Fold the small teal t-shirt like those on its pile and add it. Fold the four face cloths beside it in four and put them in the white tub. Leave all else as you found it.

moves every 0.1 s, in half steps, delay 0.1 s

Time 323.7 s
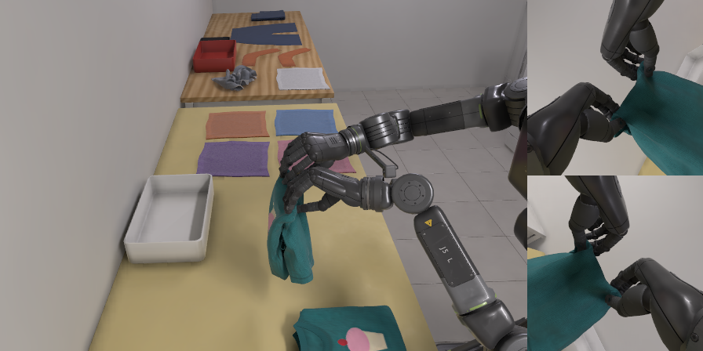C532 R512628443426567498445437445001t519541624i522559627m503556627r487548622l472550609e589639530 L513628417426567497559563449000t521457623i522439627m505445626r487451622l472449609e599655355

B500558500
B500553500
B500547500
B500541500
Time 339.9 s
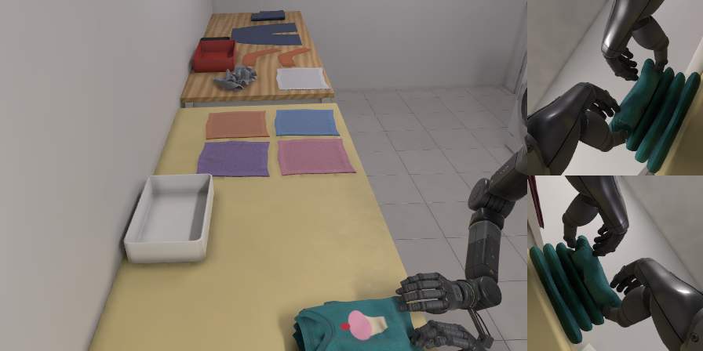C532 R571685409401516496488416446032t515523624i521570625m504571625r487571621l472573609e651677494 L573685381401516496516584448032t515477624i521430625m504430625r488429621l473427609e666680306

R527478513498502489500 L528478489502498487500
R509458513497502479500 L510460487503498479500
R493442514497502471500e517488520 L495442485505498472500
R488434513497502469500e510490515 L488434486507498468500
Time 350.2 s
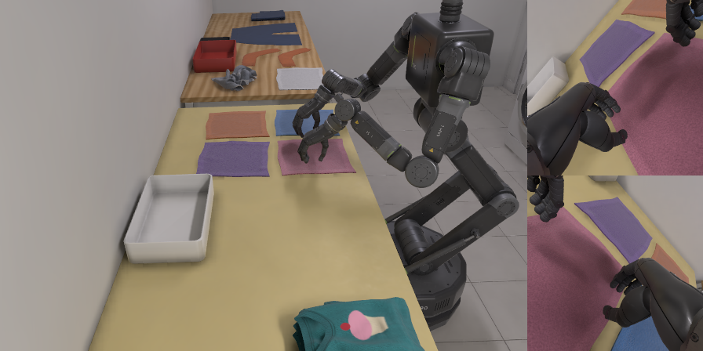C532 R536696634500600500403500475032t515523624i521570625m504571625r487571621l472573609e603674700 L538696585500600500599500483032t515477624i521430625m504430625r488429621l473427609e617680536

R501520502 L501520502
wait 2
L500498500
hold
R502502499 L500502500
R502510499 L500510500
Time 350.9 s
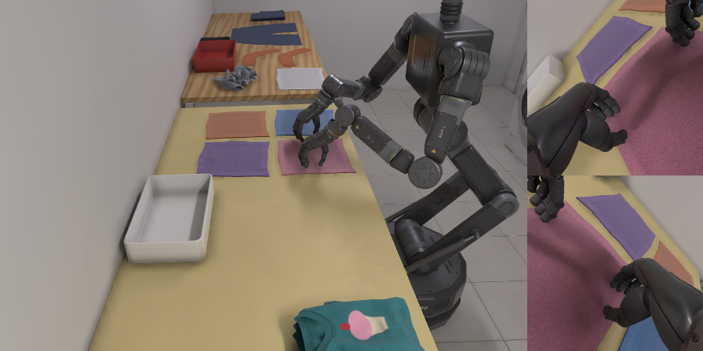C532 R536699634500600500403500475032t515523624i521570625m504571625r487571621l472573609e605675700 L538699585500600500599500483032t515477624i521430625m504430625r488429621l473427609e620681536

R502516499 L500516500
R500516500 L502516499
R500512500 L503512500
R500508500 L501510502
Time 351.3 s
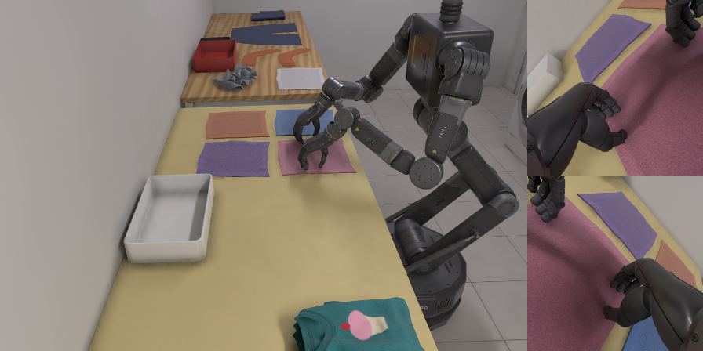C532 R536702634500600500403500475032t515523624i521570625m504571625r487571621l472573609e606676700 L538702585500600500599500483032t515477624i521430625m504430625r488429621l473427609e621681536

R501506502 L500508500
hold
R500506500
hold
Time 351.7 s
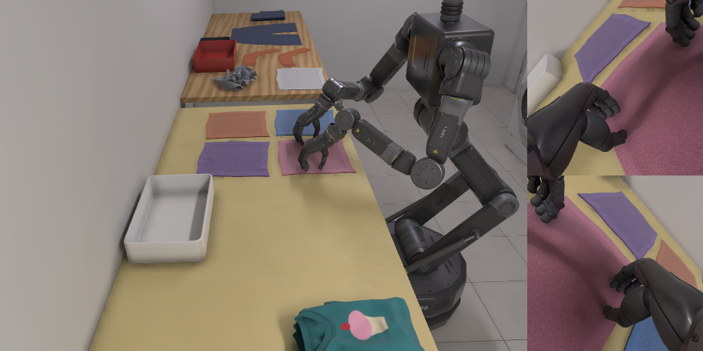C532 R536703634500600500403500475032t515523624i521570625m504570625r487571621l472573609e607676700 L538703585499600500599501483032t515477624i521430625m504430625r488429621l473427609e621681536

hold
Ri501501501
Rt501500500
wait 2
Rt500505500i500494500m500495500r500495500l500495500 Lt500495500i500505500m500505500r500504500l500505500
hold
Ri500493500m500495500l500495500 Lr500504500l500505500
Rt500505500i500493500m500495500r500495500l501495500 L500506500t500495500i500505500m500505500r500504500l500505500
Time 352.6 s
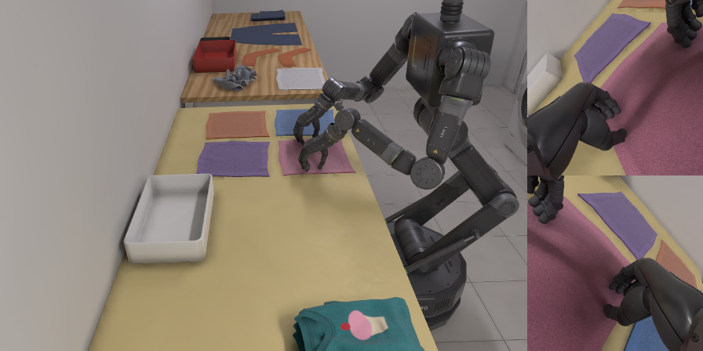C532 R536703634499600500403499475025t515526624i521565626m504566625r487567621l472568609e607676700 L538703586499600500599501483025t515474624i521434625m504434625r488433621l473431609e621681536

Rt500505500i500493500m500495500l501495500 Lt500495500i500505500m500505500r500504500l500505500
Ri500493499m500495500r500495500l500495500 Li500505500r500504500
R501506502t500505500i500493499m500495500r500495500l500495500 Lt500495500i500505500m500505500r500504500l500504500
Rt500505500i500493499m500495500r500495500l500495500 Lt501494500i500505500m500505500r500504500l500504500
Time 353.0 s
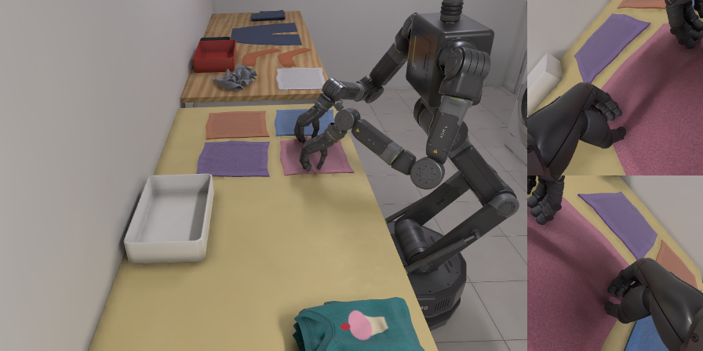C532 R536703634499600499403499475014t515530625i521558626m504561625r487562621l472563609e607676700 L538703586499600500599501483018t514471625i521438626m504438625r488437621l472436609e621681536

Rt500505500m500495500r500495500l500495500 L502506499t501493500i500506500m500505500r500504500l500504500
Rt500506500i500495500m500495500r500495500l500495500 L502506499t500492500i500506500m500506500r500504500l500504500
Rt500506500i500495500m500496501r500495500l500495500 Lt500492499i500506500m500506500r500504500l500504500
Rt500507499i500495499m500495500r500495500l500495500 Lt500492499i500507499m500506499r500504500l500504500
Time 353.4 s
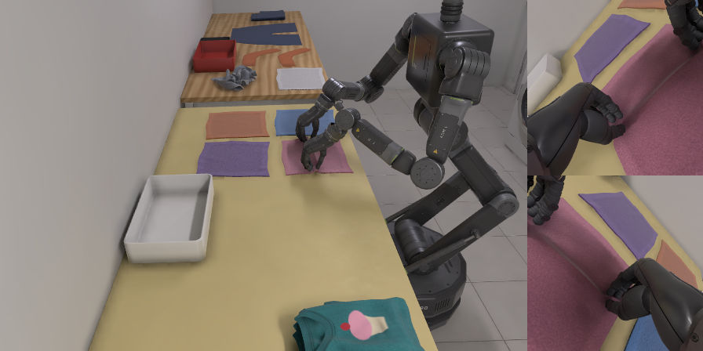C532 R536703634500600499403500475004t515535625i521553626m504555625r487555622l472557609e607676700 L539703586499600500599501483007t515466625i521444626m504443626r488442621l472441609e621681536

Rt500508499i499494498m500495500r500495500l500494500 L499506498t500492499i500507499m500506499r500504500l500505500
Rt500504499m500494499r500495500l500495500 Lt500497499i500507498m500507499r500505500l500505500
Ri499498499m500494499r500495500 Lr500505500l500505500
R500506503t502519494i499491497m500495498 Lt500495498i499504499r500505500l500505500
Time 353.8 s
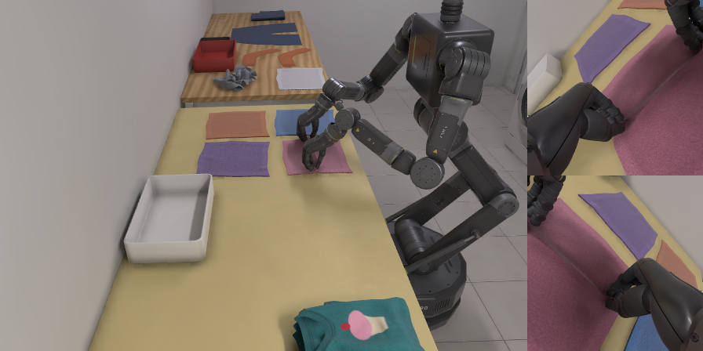C532 R536702634500600499403499475002t514535626i521552626m504552626r487550622l472550610e607676700 L538703586499600500599501483001t515465626i522449626m503448626r488447621l472447609e621681536

Rt504533486i498484493m501492495 Lt501479494i499508497m501504497r500505500
Rt506543477i498478489m501490493 Lt503466486i498515493m501507495
Rt506542478 Lt505457478i497521490m501510494
Ri494481490m501488494 L500506497m501511494
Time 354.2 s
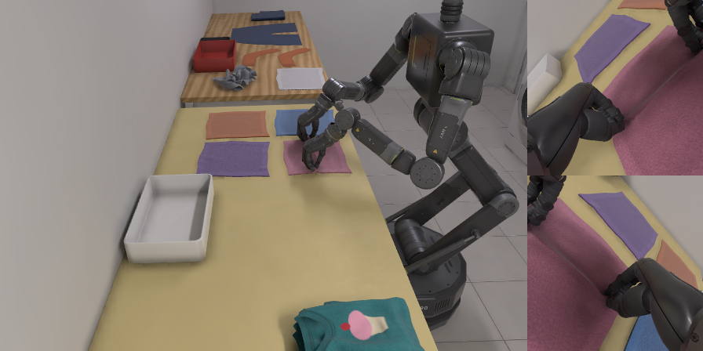C532 R537703634500600499403500475000t514538625i523550625m504552626r487547622l472549609e607676700 L538703586499600500599501483000t515461625i520449626m504448626r487452622l472451609e621681536

Ri496479490
Lt506470483i497523489
Lm501508496
hold
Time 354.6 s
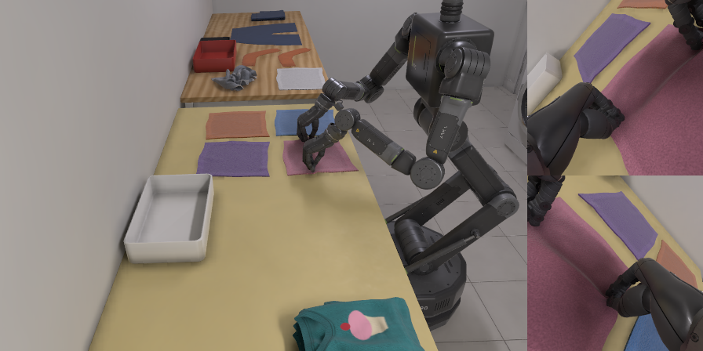C532 R536703634500600500403500475000t514538625i523550626m506552626r487547622l472549609e607676700 L538703586499600500599501483000t514451622i522449626m504452624r488453621l472451609e621681536

Rt506541478i496478489m499487493
Lt507470483i497523489m502508496
Lt507470482
R500506503
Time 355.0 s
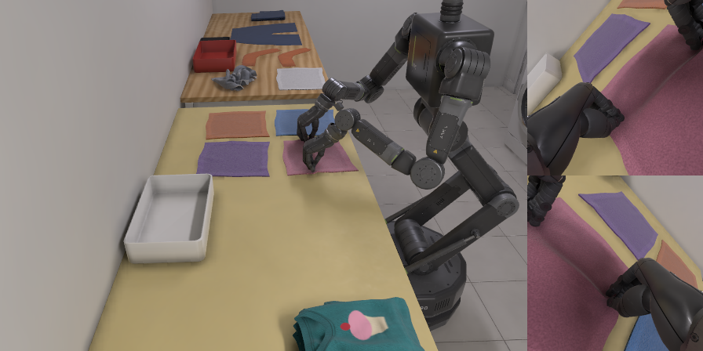C532 R536703634500600499403500475000t513538625i522550626m501551625r487547622l472549609e607676700 L539703586499600500599501483000t513451622i522449626m502452624r488453621l472451609e621681536

R500504503m504488494
R498496504 L500494497
R497484503 L499482496
R497470503 L497466497
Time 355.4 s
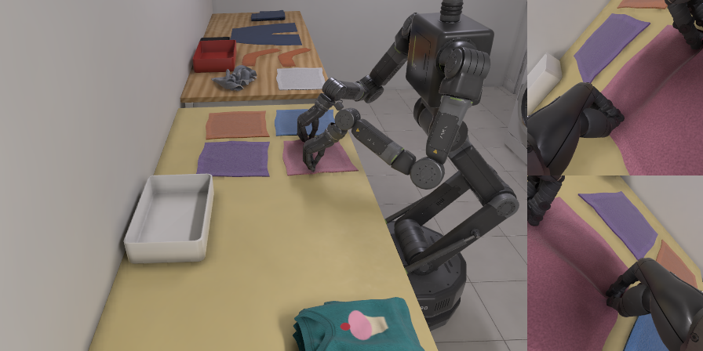C532 R536702634500600500403500475000t514539625i522550626m507552626r487547622l472549609e607676700 L539703586500600500599500483000t513450622i522449626m503452624r488453621l472451609e621681536

R497458500 L497456497
R498452501 L497450497
R497452500 L497452497
R498462501 L499462498500498497500t502504501i499501499m502499500r500496500l501496500
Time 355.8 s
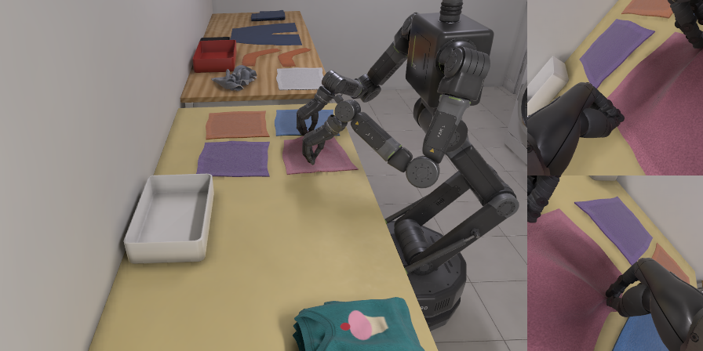C532 R536695634500600500403500475000t514539625i522550626m508552626r487547622l472549609e604674700 L538695585500600500599500483000t513450622i522450626m503452624r488453621l472451609e618680536

R498474501502500499500 L500474500
L500486500t502500500i499504498
R500494500 Lt502486493i499512495m500503498
Lt501490496i500510497m500502499
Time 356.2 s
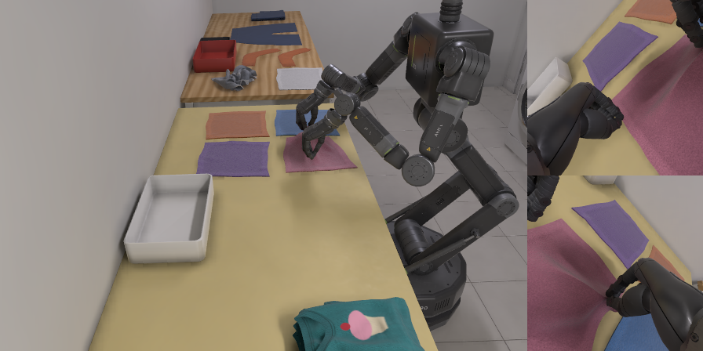C532 R535690634500600500403500475000t514539625i522550626m508552626r487547622l472549609e601673699 L538689585501600500599499484000t515453623i521446626m504451625r488449621l473447609e614679537

Lt500500499i500505499m499500501
Lt500502500i499504499m500499501
L503500503t500505501i500501500m499496501r500498501l499497501
R502500499 L504502507501502502500t500515502i500489501m499487502r499487501l498491502
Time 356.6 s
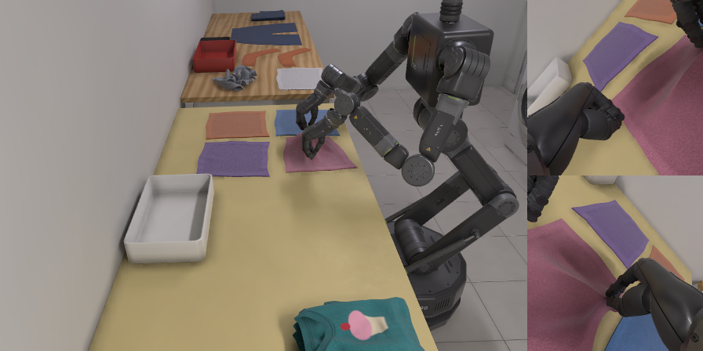C532 R535690634500600500403501475000t514539625i522550626m508552626r487547622l472549609e601673699 L538689585501600500599499484000t514455623i522448626m504451625r488449622l473447609e614679537

R502500499500498500500 L507504515501504502500t500528502i502477502m499476502r500476501l498480501
R503502497 L510506518498506501500t500529500i500475500m500477500r500473500l499478500
R503502500498498501500 L510508518498506501500i499479499m501485499r501483499l501481499
R503502500498498501500 L510510515501506502500t500509499i498488497m501490499r500492499l502490499
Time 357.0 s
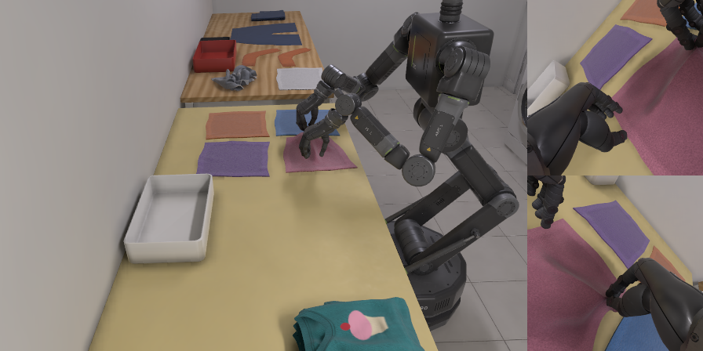C532 R536690634500600500403501474000t514539625i522550626m508552626r487547622l472549609e601673699 L539691587500600500598500481038t514481624i523428629m503427626r487424623l471426610e615680538

R503500500 L509512513501506502500i499494498l502494499
R503502497500498500500 L509514511
L506518508500502500500
R503504500500498500500 L505520506500502500500t501499500i500501499m501500499
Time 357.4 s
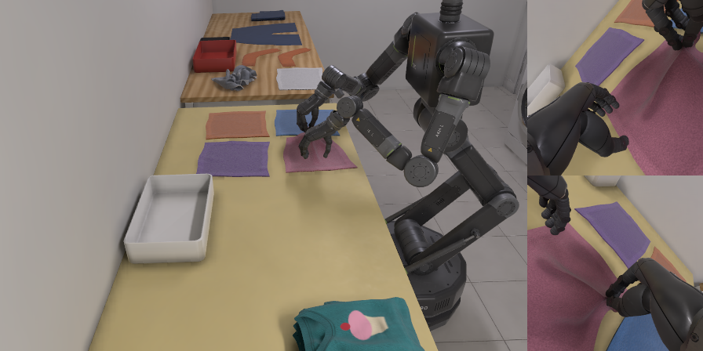C532 R536691634500600500404500473000t514539625i522550626m508552626r487547622l472549609e602673699 L541693590499600500598501478051t514486624i522420626m503420626r487420622l473418609e617680538

R503502500500498500500 L504520505t501499501
R503502500500498500500 L504518505500502500500
L503516503
R501502502 L503514500
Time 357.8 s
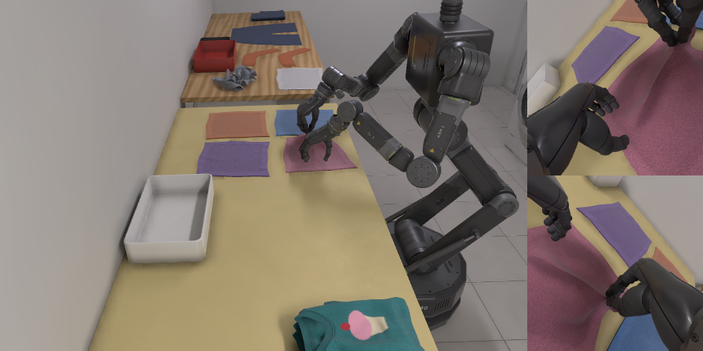C532 R536691634500600500404500472000t514539625i522550626m508552626r487547622l472549609e602673700 L541697591499600500597501477050t515486624i521421625m504421625r487420622l473418609e619681538

L503508500
hold
L500500500
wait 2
L500500500
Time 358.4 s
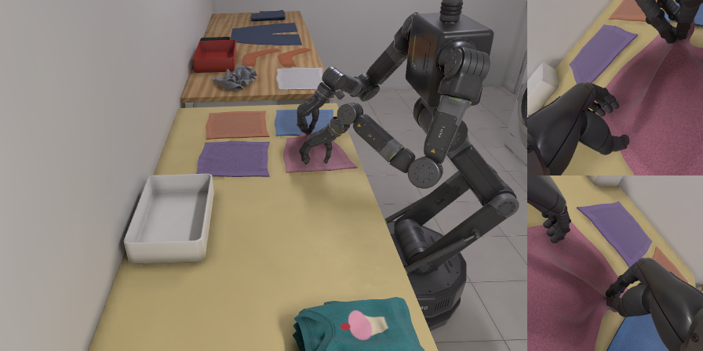C532 R536692634500600500404500472000t514539625i522550626m508552626r487547622l472549609e602674700 L542699591499600500597501477049t515485625i521421625m504421625r487420622l473418609e620682538

L500506500
L501514502
L503518500
L502516499
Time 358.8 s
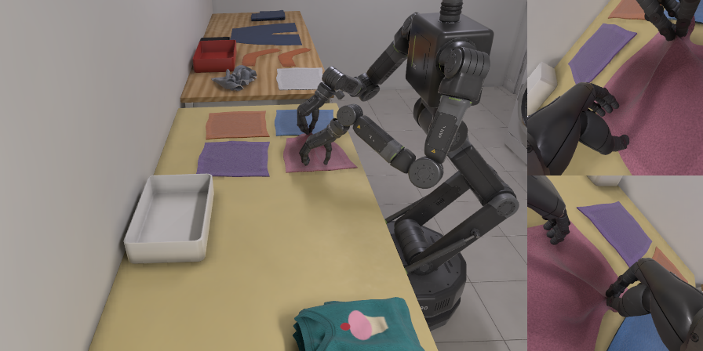C532 R536692634500600500404500472000t514539625i522550626m508552626r487547622l472549609e602674700 L541701591500600500597500477049t515485625i521421625m504421625r487420622l473418609e621682538

L500514500
L500510500
L500510500
Li499499501m499500501
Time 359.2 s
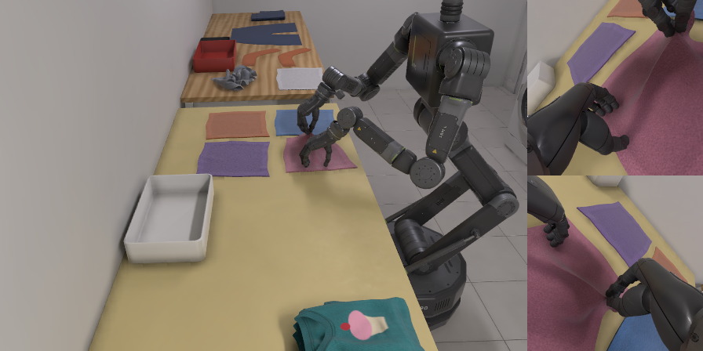C532 R536692634500600500404500472000t514539625i522550626m508552626r487547622l472549609e602673700 L542703591499600500597501477050t514486625i521421625m504421625r487420622l473418609e622682538

hold
L502508499m499499501
hold
Lt502499500
hold
Lm500499500
Li500498499
Lt501495500i500506500m500505500r500505500l500504500
Li500505500
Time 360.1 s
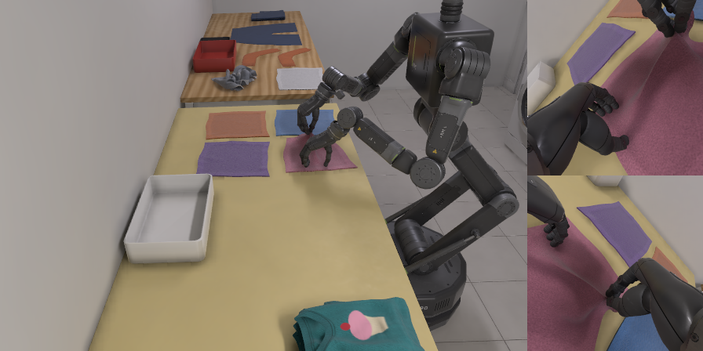C532 R537692634500600500404500472000t514539625i522550626m508552626r487547622l472549609e602674700 L542703591499600500597501476050t514486624i521421626m504421625r487420622l473418609e622682538

Lr500505500l500504500
Lt501495500i500506500m500505500r500506500l500504500
Li500506500m500505500r500506500l500504500
L502506499t500495500i500506500m500505500r500506500l500504500
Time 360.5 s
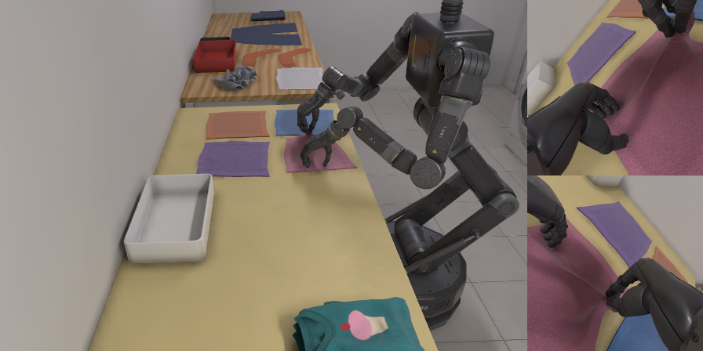C532 R536692634500600500404500472000t514539625i522550626m508552626r487547622l472549609e602674700 L541703591499600500597501477041t515483624i521427626m504427625r487427622l473424609e622682538

Li500507500m500505500r500506500l500504500
L500508500t500495500i500507500m500505500r500506500l500504500
Lt501495500i500507500m500505500r500506500l500505500
L502508499t501494500i500507499m500505500r500506500l500505500
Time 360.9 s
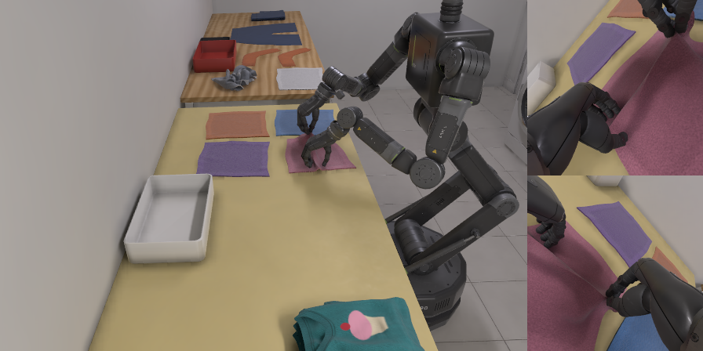C532 R536692634500600500404500472000t514539625i522550626m508552626r487547622l472549609e602674700 L541703591499600500597501477033t514481625i521433626m504432625r487434622l473428609e622682538

Lt501494500i500507499m500505500r500506500l500505500
Lt501494500i500507500m500505500r500506500l500505500
Lt501493500m500505500r500506500l500505500
Lt501493500i500505500m500505500r500506500l500505500
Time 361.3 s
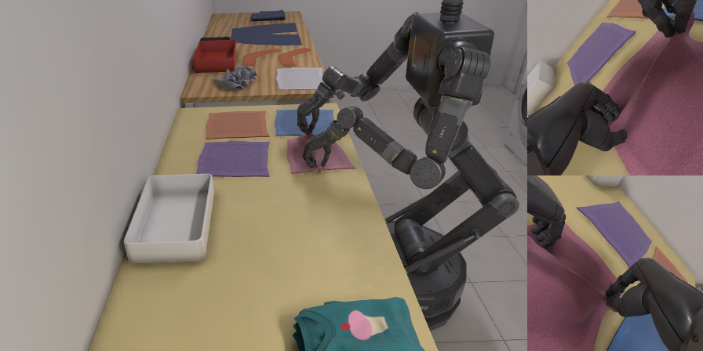C532 R536692634500600500404500472000t514539625i522550626m508552626r487547622l472549609e602674700 L542703591499600500597501477022t514477625i521440626m504438625r487441622l473434609e622682538

Lt500493499i500507499m500505500r500506500l500505500
L500506497t500493499i500507499m500505500r500506500l500505500
Lt500493499i500506499m500505500r500506499l500505500
L500508497i500505499m500505500r500505499l500505500
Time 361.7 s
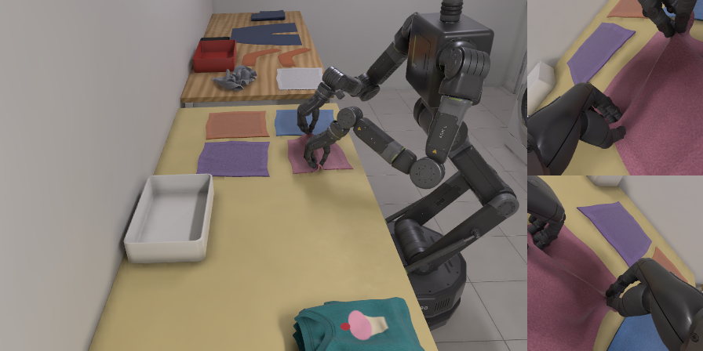C532 R536692634500600500404500472000t514539625i522550626m508552626r487547622l472549609e602674700 L542703591499600500597501477008t515469624i521447626m504445625r487449622l472441609e622682538

Lt500495500i500505499m500505500l500505500
Lt500499500m500505500l500506500
Lm500505500l500506500
L502508499t501489497i500505498m501503499
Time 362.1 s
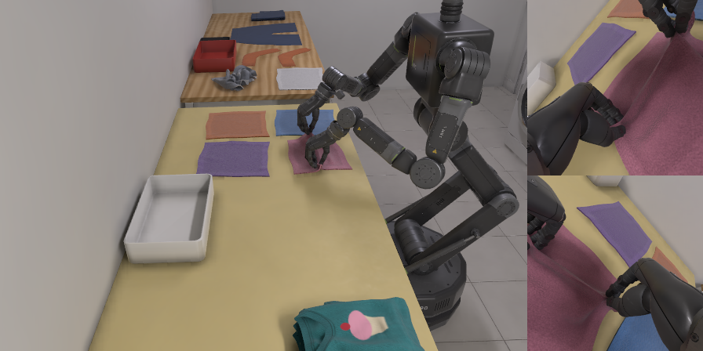C532 R536692634500600500404500472000t514539625i522550626m508552626r487547622l472549609e602674700 L541703591499600500597501477004t515469625i521449626m503449626r487453621l472446609e622682538

Lt502474491i499512495m501505497
Lt504462483i498519491m501508495
Lt505460481i497521490m501510494
hold
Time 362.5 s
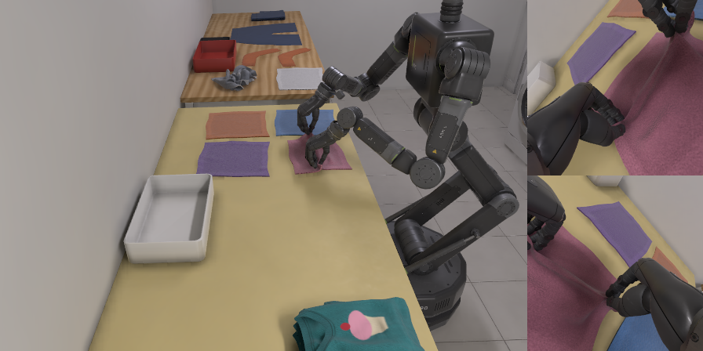C532 R536692634500600500404500472000t514539625i522550626m508552626r487547622l472549609e602674700 L541703591499600500597501477001t515467625i521450625m503450625r487453621l472451609e622682538

Lt505460480i497521489m502511494
Li497522489
Lm501512494
hold
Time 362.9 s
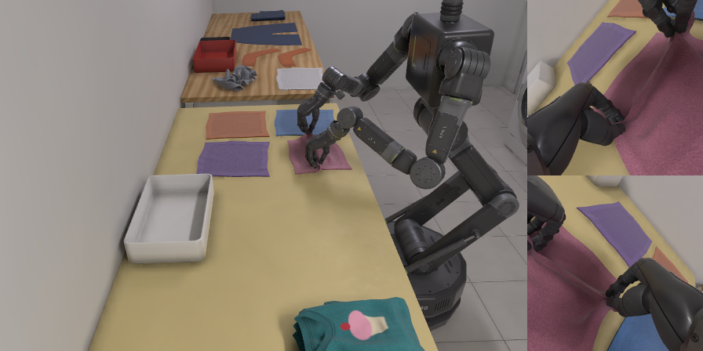C532 R536692634500600500404500472000t514539625i522550626m508552626r487547622l472549609e603674700 L541703591499600500597501477001t516466625i522450625m507450625r487453621l472451609e622682538

hold
Lt505460480
R500498500500498500500 Lt505459480
R500496500 L499498498
R500492500 L497488497
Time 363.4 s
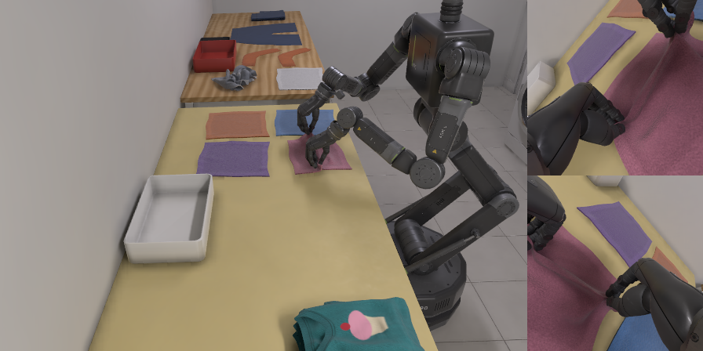C532 R537692634500600500404500471000t514539625i522550626m508552626r487547622l472549609e603674700 L541703591499600500597501477000t515466625i521450625m502451625r487453621l472451609e622682538

R498486501501500502500 L495472497498500501500i497523488m503512494
R500482500500498503500 L493460498500498503500
R500482500500498503500 L492454499
R501482502500498503500 L493454498
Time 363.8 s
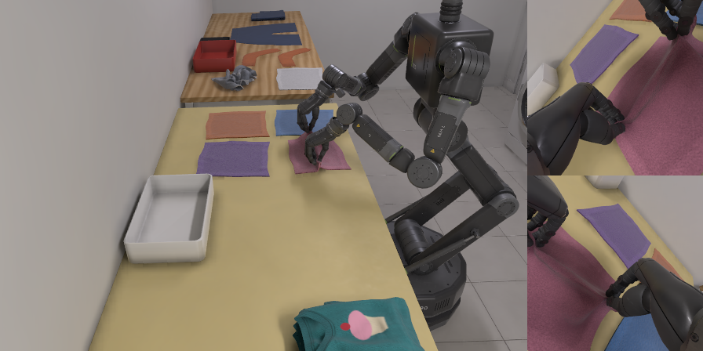C532 R536690634499600500404499471000t514539625i522550626m508552626r487547622l472549609e602673700 L540698591499600500597501477000t516465625i521449626m506450626r487453621l472451609e619681538

R500482500 L493452498498500501500
R500482500500498503500 L494454500500498503500
R500486500 L494464500
R501490502 L497476500
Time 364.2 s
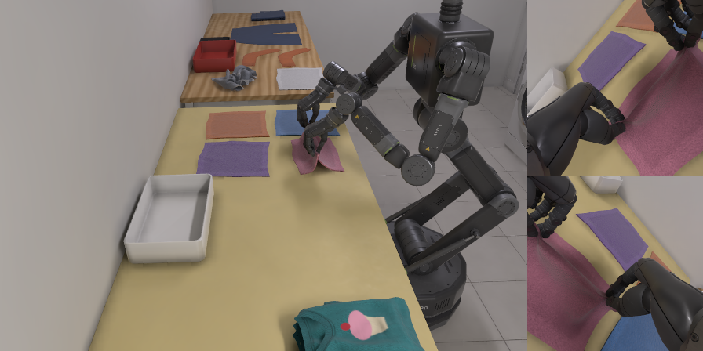C532 R536686634497600500405497469000t514539625i522550626m508552626r487547622l472549609e601672701 L539689591497600500598502478001t516465625i522449626m507450626r487453621l472451609e614680539

L497486500
L500494500
hold
hold
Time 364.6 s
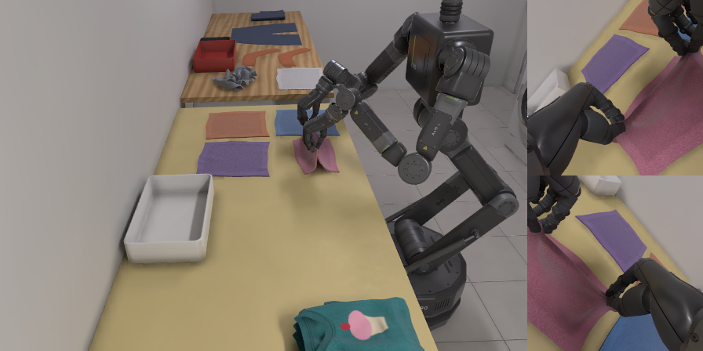C532 R536685634497600499405497469000t514539625i522550626m508552626r487547622l472549609e601672701 L538686591497600500598503479001t516465625i522449626m507450626r487453621l472451609e612679540

R497486500501500504500 L497484500498500504500
R492472499502500509500 L492470499499500508500
R485458497500500513500 L484454500500500513500
R480452498499500514500 L479450497499500514500
R473450499500502516500 L475448498499500517500
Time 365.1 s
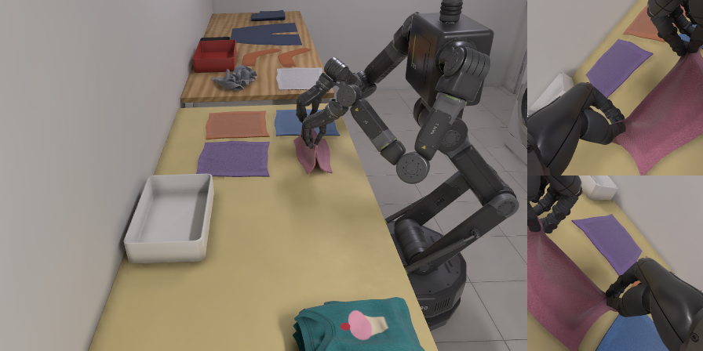C532 R534681634492600500405492469000t514539625i522550626m508552626r487547622l472549609e599671700 L536681591492600500597507479001t516465625i522449626m507450626r487453621l472451609e610678540

R470450499499502517500 L469448498499500517500
R467456499500500518500 L466452497500500518500
R462458498500500521500 L462456498500500521500
R459464498500500521500 L459462498498500523500
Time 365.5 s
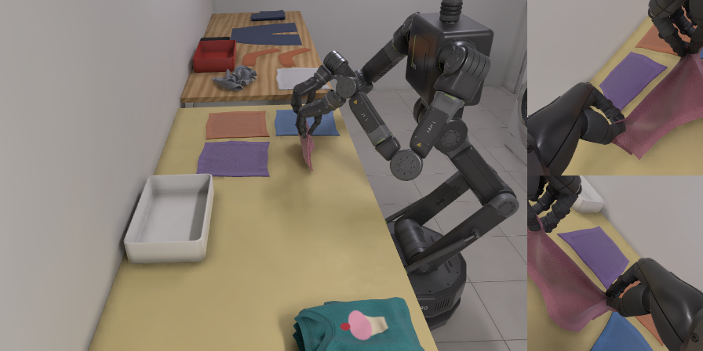C532 R528671634480598499407481470000t514539625i522550626m508552626r487547622l472549609e595669699 L530671590481598499596519478001t517465625i522449626m507450626r487453621l472451609e605676540

R455466499500500524500 L456466498500500524500
R455472499498500523500 L455472496498500523500
R459476498498500520500e490490503 L458478497498500520500
R465482499500500516500 L465482499499500517500
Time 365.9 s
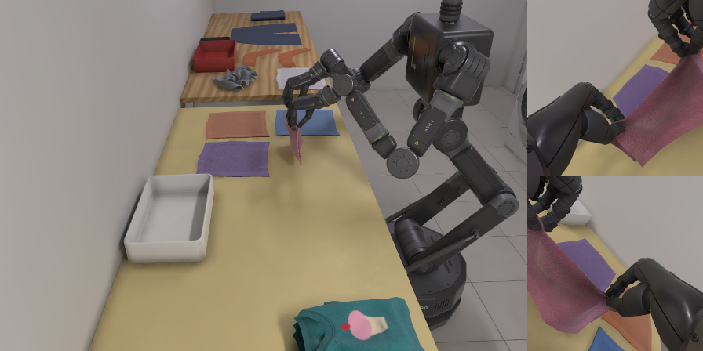C532 R518664633466594499411467470000t514539625i522550626m508552626r487547622l472549609e592667699 L520664590466594498592533478001t517465625i522449626m507450626r487453621l472451609e602674540

R473488499500500513500 L475488498500500513500
R487494500 L487492500
R497496500
hold
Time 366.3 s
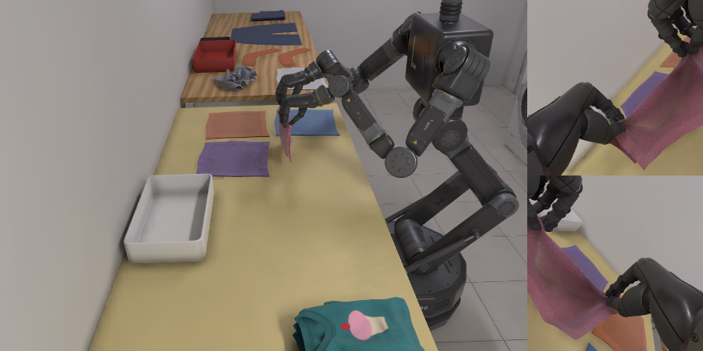C532 R512662633458591499414460470000t514539625i522550626m508552626r487547622l472549609e591666699 L514662590458591497589540478001t517465625i522449626m507450626r487453621l472451609e601673540

hold
hold
L502498499
hold
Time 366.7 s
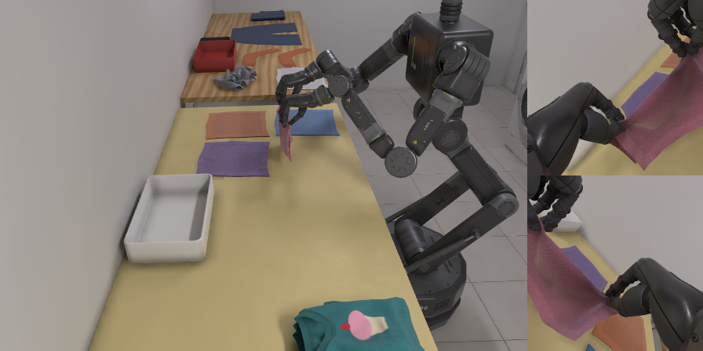C532 R512662633458591499414459470000t514539625i522550626m508552626r487547622l472549609e591666699 L514662590458591498589541478001t517465625i522449626m507450626r487453621l472451609e601673540

L503498497
R504496499
hold
hold
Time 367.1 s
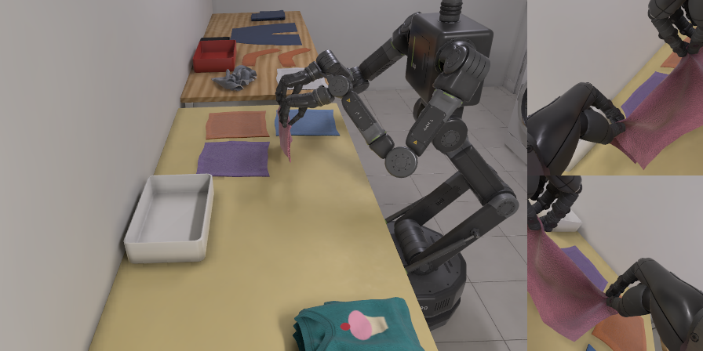C532 R512662633458591499414459470000t514539625i522550626m508552626r487547622l472549609e591666699 L514662590458591498589541478001t517465625i522449626m507450626r487453621l472451609e601674540

hold
hold
hold
hold
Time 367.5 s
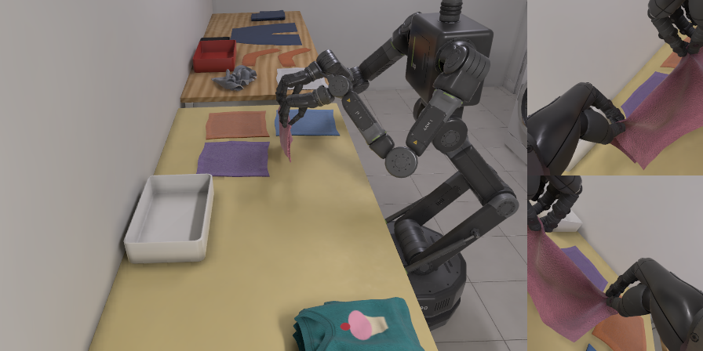C532 R512662633458591499414459470000t514539625i522550626m508552626r487547622l472549609e591666699 L514662589458591498589541478001t517465625i522449626m507450626r487453621l472451609e601674540

hold
hold
hold
hold
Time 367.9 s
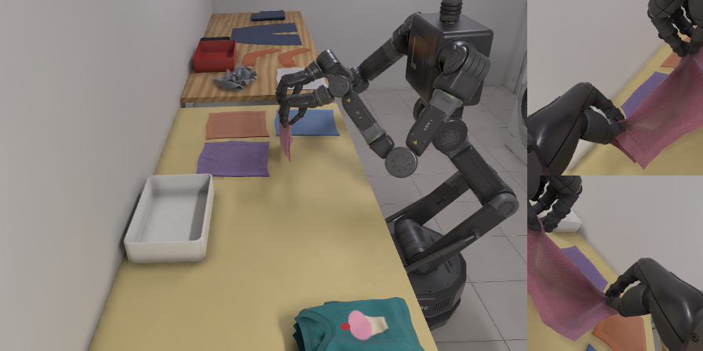C532 R512662633458591499414459470000t514539625i522550626m508552626r487547622l472549609e591666699 L514662589458591498589541478001t517465625i522449626m507450626r487453621l472451609e601674540

hold
hold
hold
hold
R501508502498500507500 L502506499501500507500
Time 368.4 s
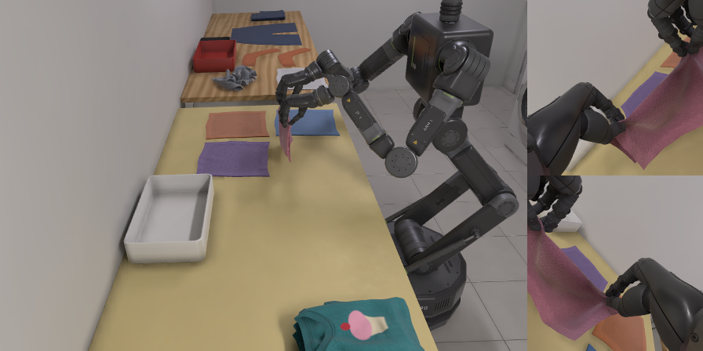C532 R512662633458591499414459470000t514539625i522550626m508552626r487547622l472549609e591666699 L514662589458591498589541478001t517465625i522449626m507450626r487453621l472451609e601674540

R503518500499500514500 L503516500499500514500
R507530502498500520500 L507528499498500520500
R508530501500500524500 L508530501500500524500
R511536501499500527500 L511536501499500527500
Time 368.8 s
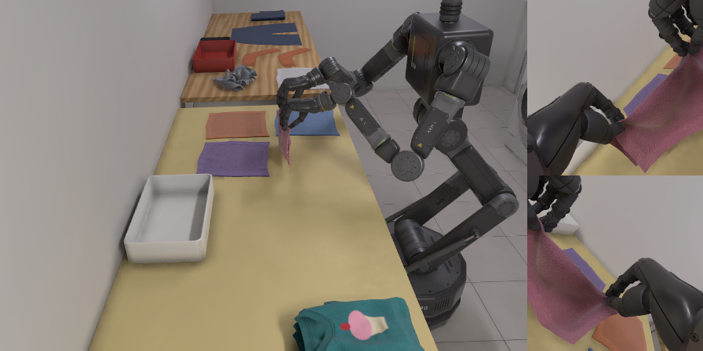C532 R512666633449586498418451471000t514539625i522550626m508552626r487547622l472549609e595669700 L514666589449586497584549478001t517465625i522449626m507449626r487453621l472451609e606676539

R514538501499500530500 L514538501501500528500
R523538502500498524500 L523538502500502524500
R531534502500498518500 L531534502500502518500
R544532502499500514500 L544532502499500514500
